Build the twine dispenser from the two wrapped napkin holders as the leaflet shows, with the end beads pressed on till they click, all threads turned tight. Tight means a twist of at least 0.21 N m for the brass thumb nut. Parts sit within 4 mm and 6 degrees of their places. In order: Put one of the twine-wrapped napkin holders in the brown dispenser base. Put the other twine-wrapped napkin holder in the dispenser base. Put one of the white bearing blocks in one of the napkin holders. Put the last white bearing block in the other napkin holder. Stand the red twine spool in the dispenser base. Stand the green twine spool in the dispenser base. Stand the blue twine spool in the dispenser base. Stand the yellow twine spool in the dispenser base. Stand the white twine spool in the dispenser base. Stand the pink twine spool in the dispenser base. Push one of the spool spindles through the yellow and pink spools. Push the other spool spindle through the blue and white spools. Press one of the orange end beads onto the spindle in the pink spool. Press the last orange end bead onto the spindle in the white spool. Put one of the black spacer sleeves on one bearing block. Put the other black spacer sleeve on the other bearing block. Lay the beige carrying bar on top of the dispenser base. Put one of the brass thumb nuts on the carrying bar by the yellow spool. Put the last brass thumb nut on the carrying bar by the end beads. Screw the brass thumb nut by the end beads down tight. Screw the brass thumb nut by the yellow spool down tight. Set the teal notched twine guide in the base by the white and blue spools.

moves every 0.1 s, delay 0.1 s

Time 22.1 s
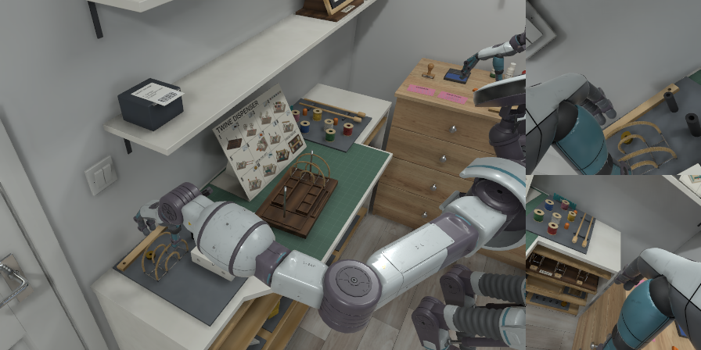C539 R713684628500600500431500572119t521486652i530630654m506630655e814703583 L422725461494600505583508445075t521490653i530394654m506394654e540680377

L500512501500499501500
hold
hold
Lt500498500i500502500m500502500
Lt500495500i500506500m500505500
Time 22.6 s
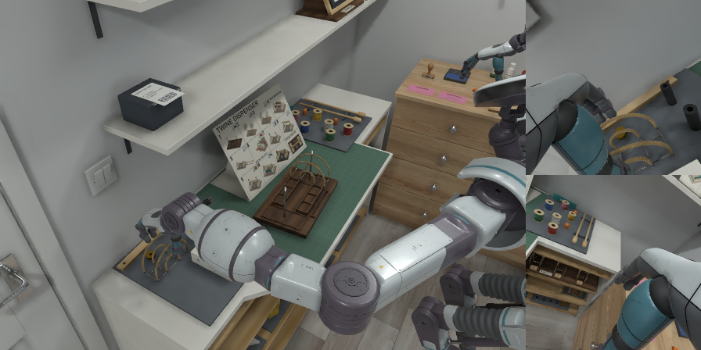C539 R713683628500600500431500572119t521486652i530630654m506630655e814703583 L422732462493600504583508445075t521490653i530394654m506394654e540681377

Lt500491500i500509500m500508500
L500500500t500490500i500510500m500510500
Lt500491500i500505500m500505500
Lt500497500i500505500m500505500
Lt500498500m500504500
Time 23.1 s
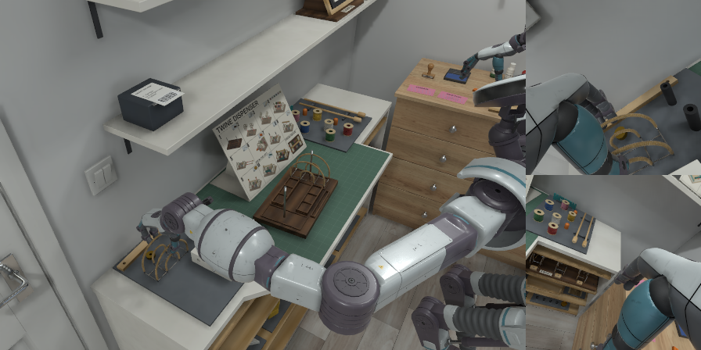C539 R712683628500600500431500572119t521486652i530630654m506630655e814703583 L422732462493600504583508445054t521479653i530405654m506404655e540681377

Lt500500499i500501500m500501500
Lt500496499i500501499
Lt500492499i499504499m500501499
hold
Lt501492499i500506500m500504499
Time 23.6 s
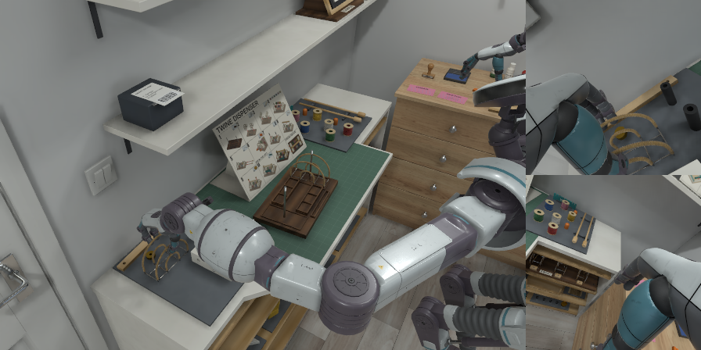C539 R712683628500600500431500572119t521486652i530630654m506630655e814703583 L422732462493600504583508445049t521476653i530407654m506406654e540681377

hold
Li500507500
Lt500493499i500507499m500503500
hold
Lt500494500i500505499m500502500
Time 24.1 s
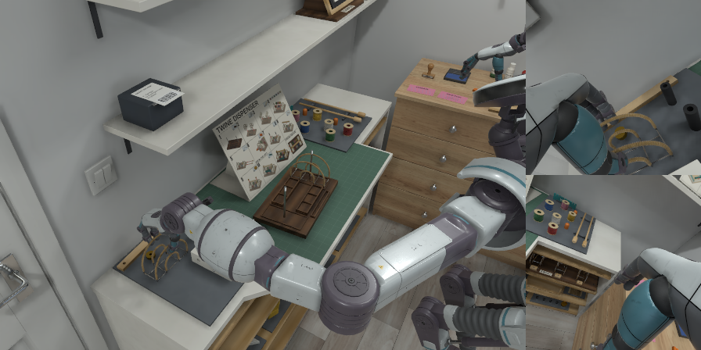C539 R712683628500600500431500572119t521486652i530630654m506630655e814703583 L422732462493600504583508445046t522475653i530408655m506408654e540681377

Lt501496500m500501500
L500499499i500503500m500501500
Lt500499500i500502500
Lt500501500
L500500500i500501500m500499500
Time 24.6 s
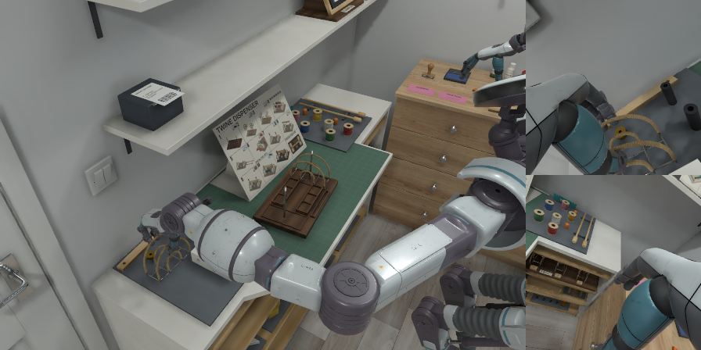C539 R712683628500600500431500572119t521486652i530630654m506630655e814703583 L422732461493600504583508445043t522473653i530410654m506410654e540681377

Lt500501500
hold
L500494500
L501484500
L508473503500504500500i499500500
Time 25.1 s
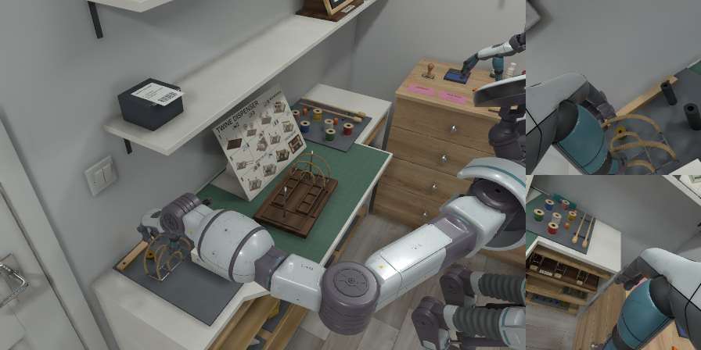C539 R712683628500600500431500572119t521486652i530630654m506630655e814703583 L422732461493600504583508445045t521475653i530410654m506409654e540681377

L519468508500510500500
L528465512500516500500
L533465514500519500500i501500500
L535465515500520499500t500501500
L535466516500520499500
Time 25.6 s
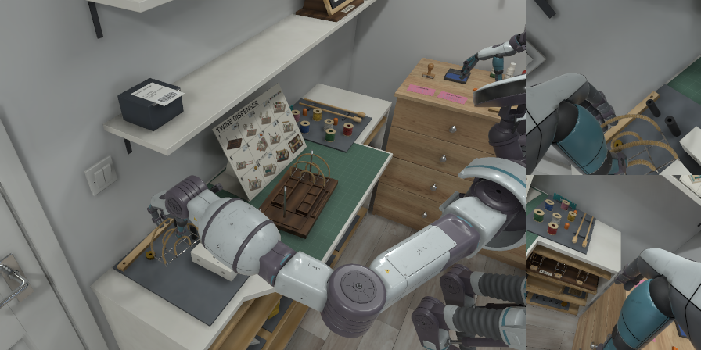C539 R712683628500600500431500572119t521486652i530630654m506630655e814703583 L431716466493600506572509431046t521475653i529409655m506409654e542680374

L536468517500520499500
L537470518500520499500
L539473519500520499500
L542475521500520498500
Re500500501 L545478523500519498500e499494502
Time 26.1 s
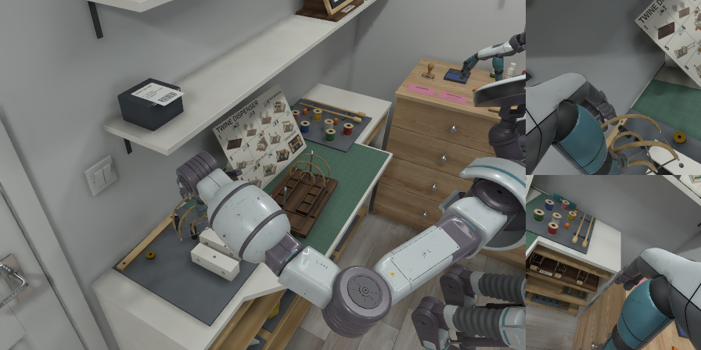C539 R712683628500600500431500572119t521486652i530630654m506630655e814703583 L450701474495600507544509411047t521476653i530409655m506409654e543678373

L547481525500519499500e500494502
L550482526500520499500
L551485527500520499500t500499500
L547490526500519498500
L546493526500520498500
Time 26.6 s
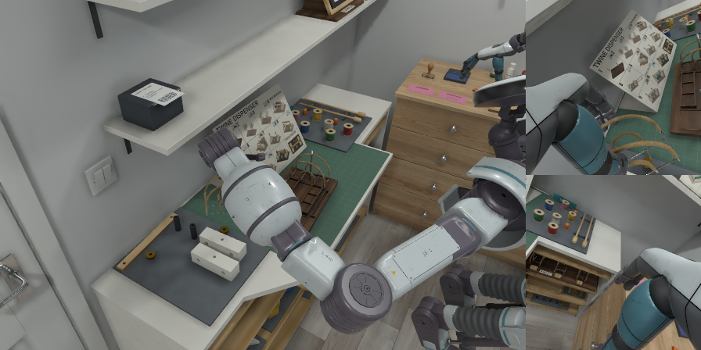C539 R712683628500600500431500572119t521486652i530630654m506630655e814703583 L473691486498600508513508401047t521476653i530409655m506409654e542677374

L546495525500520499500
L546498524500520499500
L546500524500520499500
L546502524500520499500e493494512
Re499502501 L545503524500520499500e492492513
